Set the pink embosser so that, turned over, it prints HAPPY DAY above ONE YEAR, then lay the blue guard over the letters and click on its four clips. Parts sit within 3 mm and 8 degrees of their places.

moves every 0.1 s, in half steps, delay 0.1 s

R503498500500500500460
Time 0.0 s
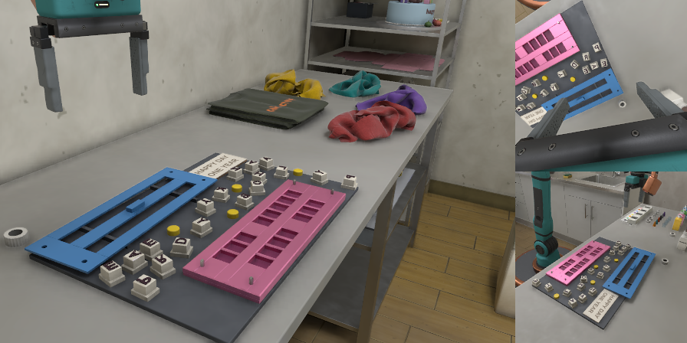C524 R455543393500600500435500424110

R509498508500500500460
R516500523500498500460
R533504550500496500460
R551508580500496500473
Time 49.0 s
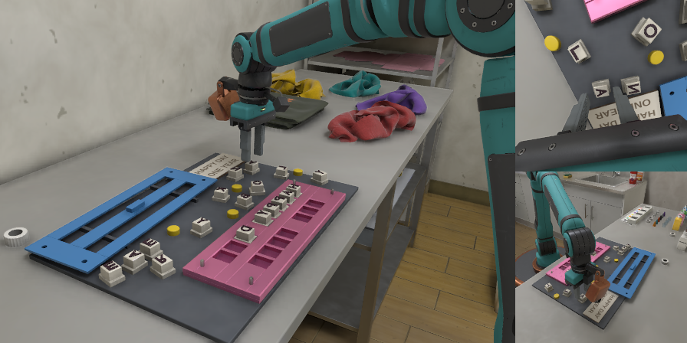C524 R503601494500600500443500418039

hold
hold
R498496496
hold
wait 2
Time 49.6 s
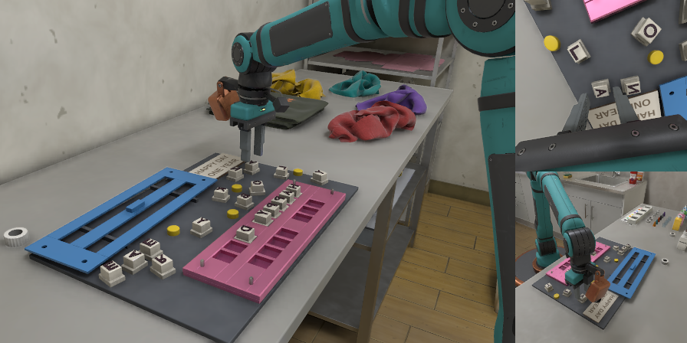C524 R503601494500600500443500418039

R500514497
R498528496
R498536496
R500530497500498500500
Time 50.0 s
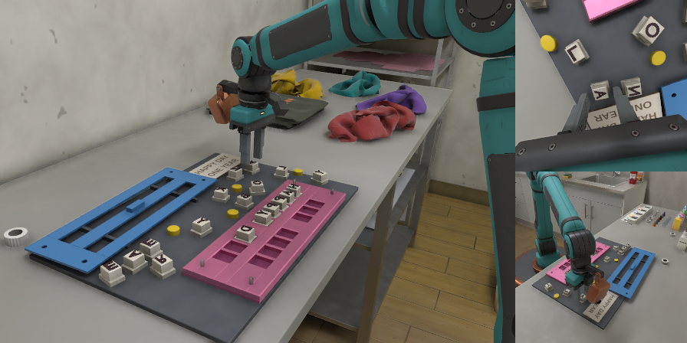C524 R503604494500600500443500418039

R500518497
hold
hold
hold
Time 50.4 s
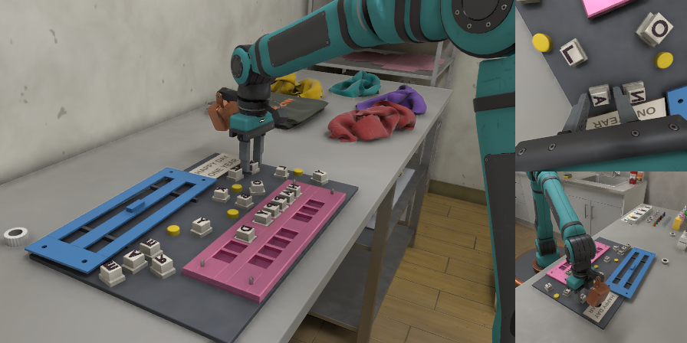C524 R503607494500600500444500417039

R501498499500500500461
hold
hold
hold
R500494497
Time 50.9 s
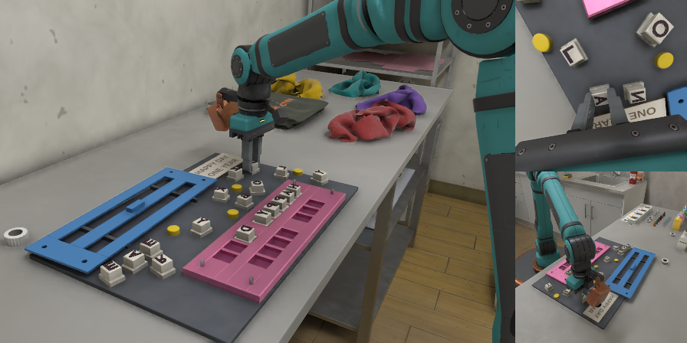C524 R503607494500600500444500417022

R500476497
R500454494501502499500
R499438480501510499500
R499436460500520500500
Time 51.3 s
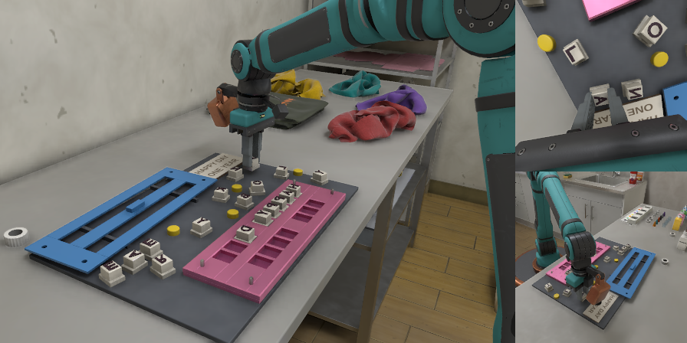C524 R503603494500600500444500417022

R496450422500536500500
R493466390500552500500
R492482362500566500500
R492490347500574500500
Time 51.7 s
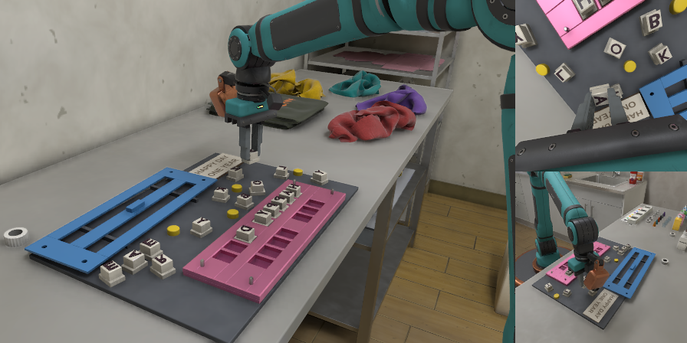C524 R502596481500600500427500431022

R492496342500578500500
R492498339499578501500
R493498338499580501500
R493498338499580501500
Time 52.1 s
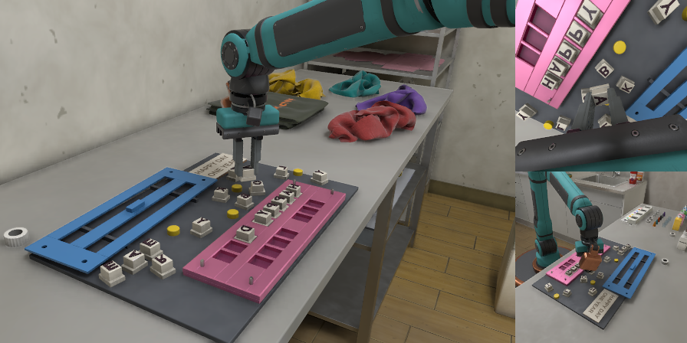C524 R501595456500600500405500468022

R490498338500580500500
R492498339500578500500
R492498345497576500500
R494502354497572500500
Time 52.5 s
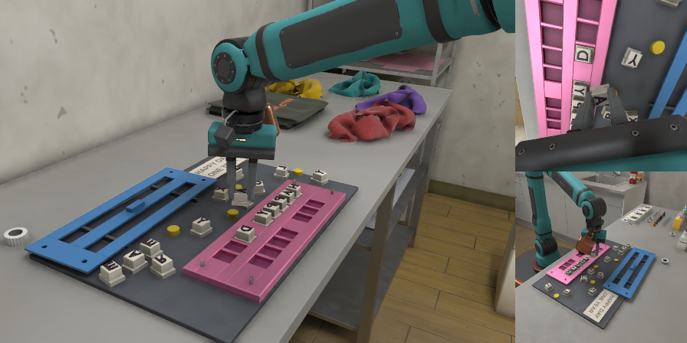C524 R499595430500600501401500513022

R495510383497558500500
R496520414499542501500
R498518449499526501500
hold
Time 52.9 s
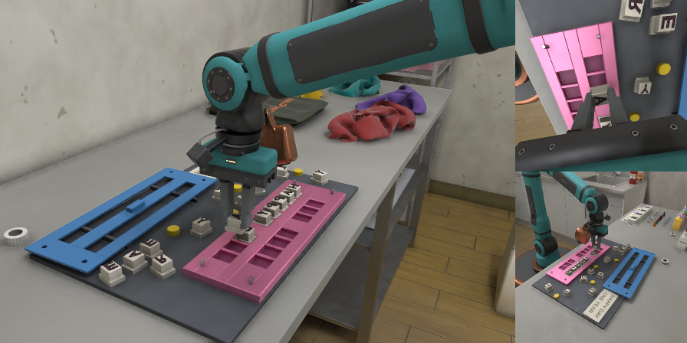C524 R498598411500600500410500543022

hold
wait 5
R501498501
hold
hold
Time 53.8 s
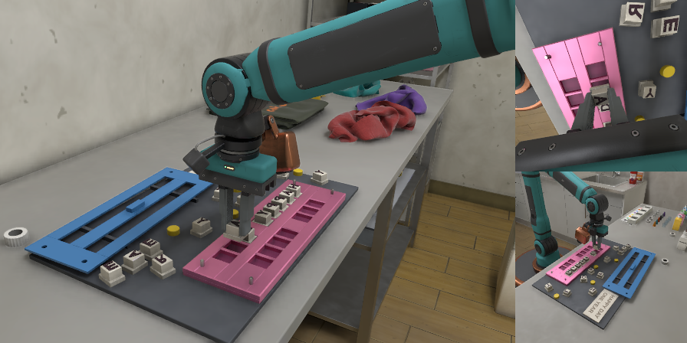C524 R498599410500600500411500546022

hold
R503514500
R501528499
R500534500
R500528500
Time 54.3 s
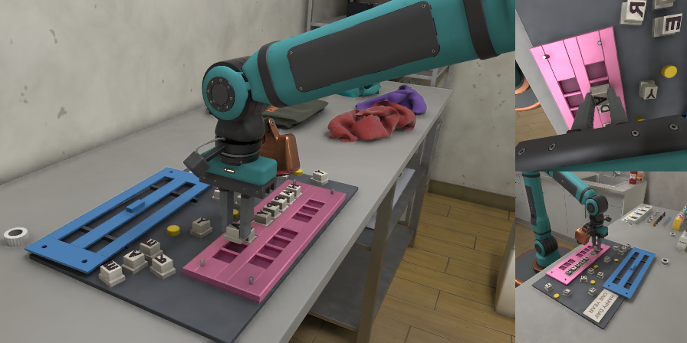C524 R498601410500600500411500546022

R501520499
R501514499
hold
hold
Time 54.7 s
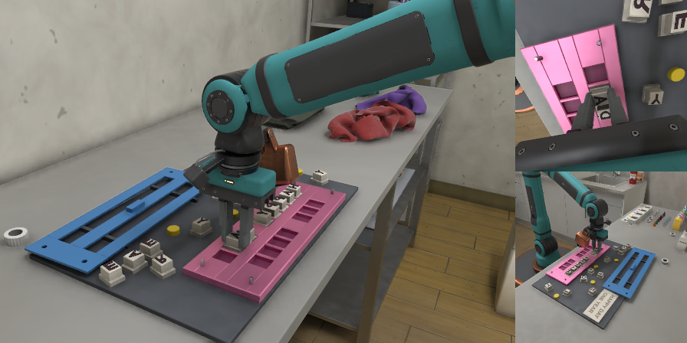C524 R498605410500600500411500546022

hold
hold
R503498500500500500517
hold
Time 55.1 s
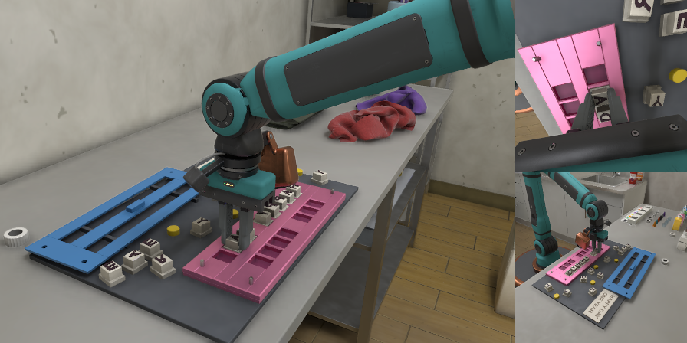C524 R498605410500600500411500546024

hold
hold
R501486499
R501466499
R499450501500494500500
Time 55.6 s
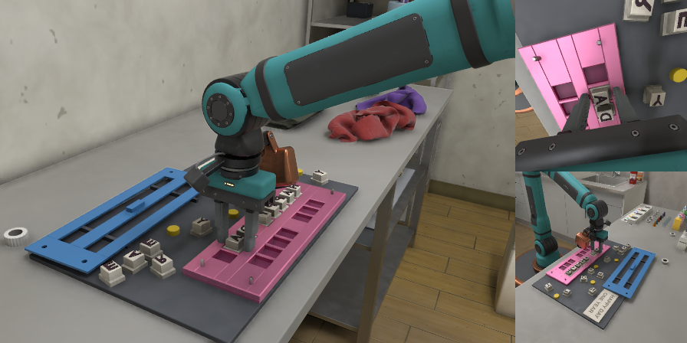C524 R498605410500600500411500546039

R495448506500482500500
R486458515500460500500
R475474523500436500500
R469488531500414500500
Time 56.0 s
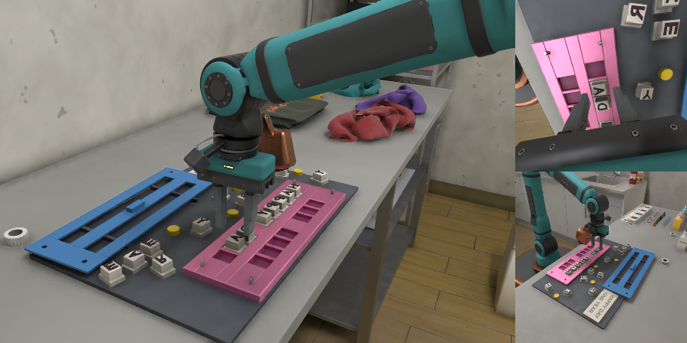C524 R497598411500600500408500538039

R462496538500398500500
R460498540500390500500
R459498541500388500500
R458502540501388501500
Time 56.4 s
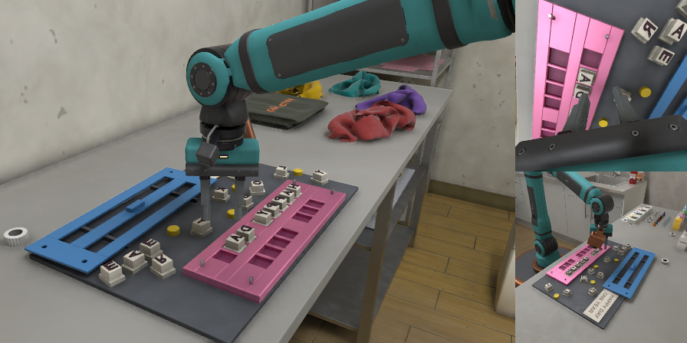C524 R491596417500600499401500487039

R459506538501392501500
R466514534501406501500
R474522525500428500500
R485522516500452500500
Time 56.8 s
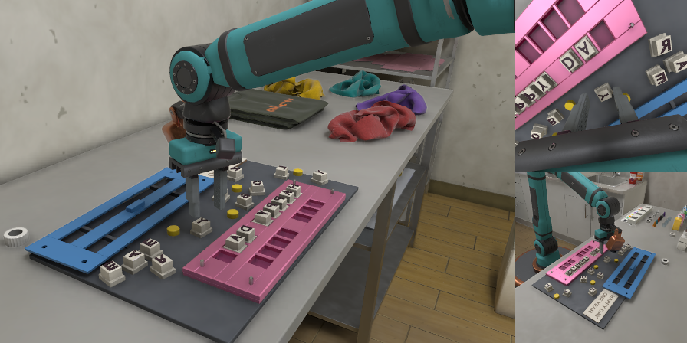C524 R484598423500600500426500433039

R492514509
hold
hold
hold
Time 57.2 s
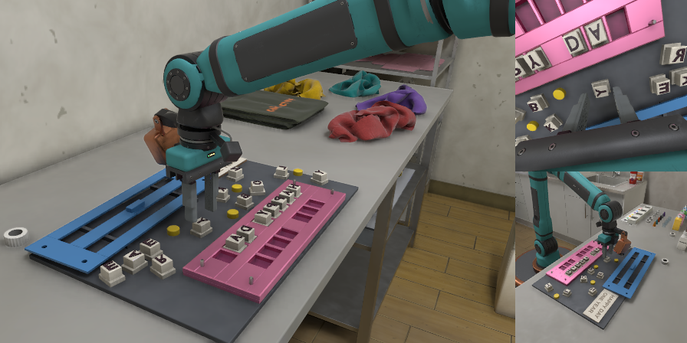C524 R482601425501600500442500419039

hold
R501514499500498500500
R501530499
R501536499
R503530497
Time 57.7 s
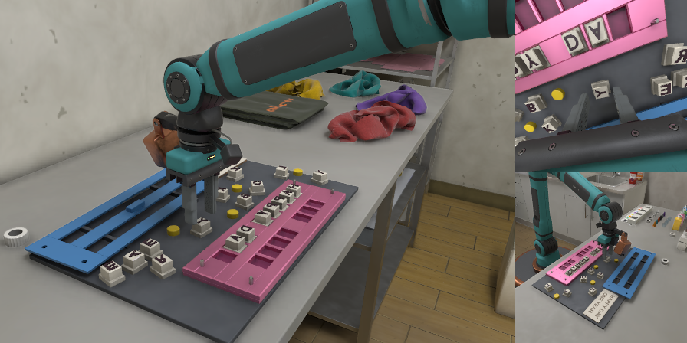C524 R482603425500600500443500418039

R501516499
hold
R503502500
hold
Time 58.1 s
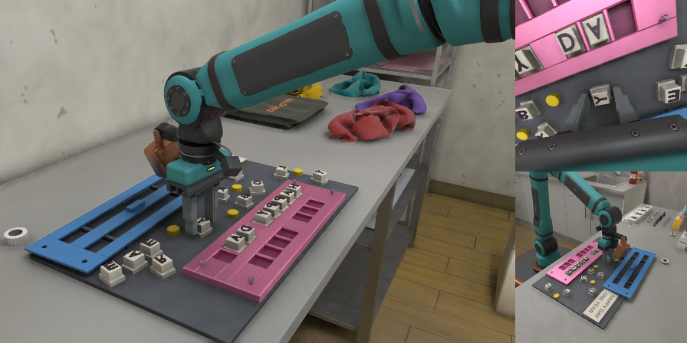C524 R482607425501600500443500418039

hold
hold
R501498499500500500461
hold
hold
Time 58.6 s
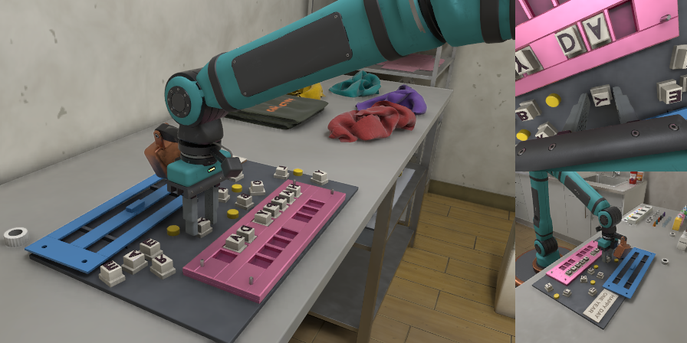C524 R482607425501600500443500418036

hold
R501486499
R501466499
R503446497500492500500
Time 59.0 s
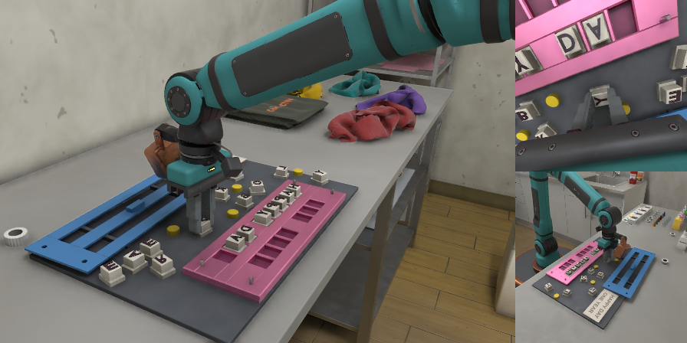C524 R482607425501600500443500418022

R505436491501482501500
R511442483500462500500
R517460470500438500500
R521476460500416500500
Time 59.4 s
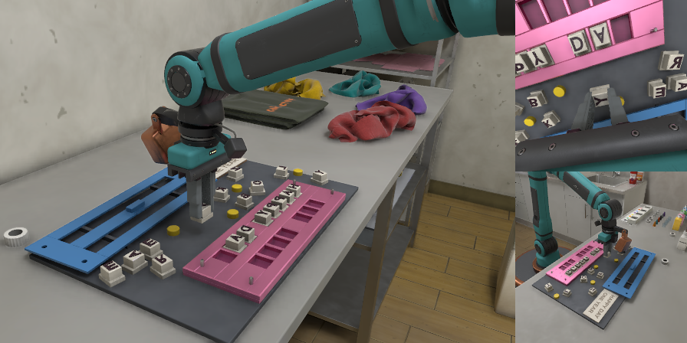C524 R483598424500600500450500413022

R525488452499402501500
R527494451499396501500
R528498450500392500500
R528498450500390500500
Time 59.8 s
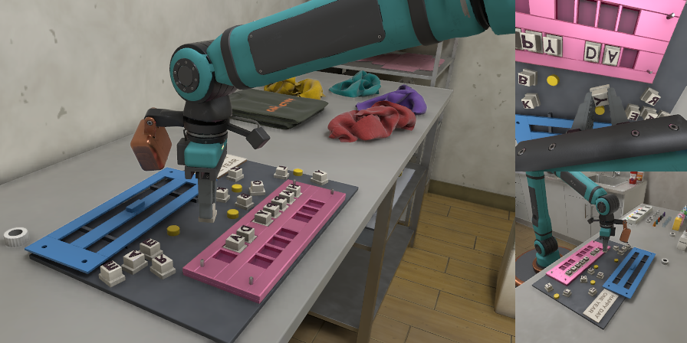C524 R487596417500600500499500400022

R528498447500390500500
R528498450499392499500
R527500451499396499500
R523506458499410499500
